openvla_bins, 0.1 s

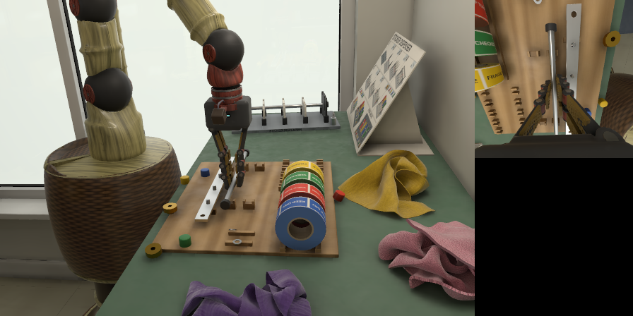R -7 44 995, 7 93 37, -98 1 17, 11. Camera 450, -7 -93 -36

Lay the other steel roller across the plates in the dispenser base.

131 114 132 127 121 125 0
